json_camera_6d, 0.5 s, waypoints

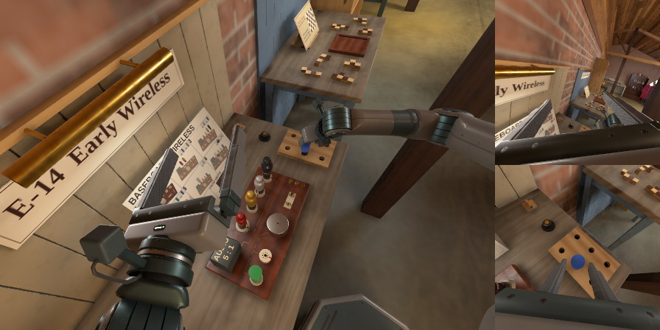R 240 -92 902, -4 12 99, 98 -20 6, 53. L -74 -29 378, 11 -76 64, 88 -22 -42, 128. Base. Camera 800, -7 -59 -81
{"right": {"position": [0.240, -0.092, 0.902], "rotation": [-0.210, -0.972, 0.106, 0.977, -0.204, 0.064], "gripper": 0.053}, "left": {"position": [-0.074, -0.029, 0.378], "rotation": [-0.458, -0.607, -0.650, 0.882, -0.221, -0.415], "gripper": 0.128}, "base": [0.000, 0.000, 0.000]}

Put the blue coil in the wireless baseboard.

{"right": {"position": [0.238, -0.085, 0.956], "rotation": [-0.211, -0.972, 0.106, 0.977, -0.205, 0.064], "gripper": 0.053}, "left": {"position": [-0.074, -0.029, 0.379], "rotation": [-0.458, -0.607, -0.650, 0.883, -0.221, -0.415], "gripper": 0.128}, "base": [0.000, 0.000, 0.000]}
